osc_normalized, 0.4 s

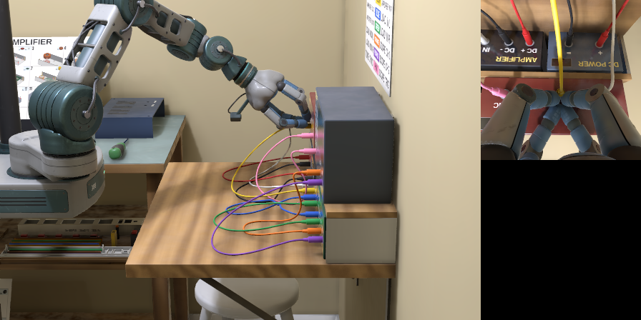R 649 168 150, 80 2 -60, 41 72 56, 4, tips 0 -14 155, 14 0 155, 0 9 152, -9 0 152. Base. Camera 567 -1697 604, -4 96 -29, 100 3 -2

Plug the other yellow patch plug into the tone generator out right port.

[-0.060, 0.009, -0.010, -0.009, 0.001, -0.007, 0.66, 0.000, -0.191, 0.096, 0.261, 0.000, 0.156, 0.000, 0.245, 0.147, -0.247, 0.000, 0.147, 0.000, 0.000, 0.000]
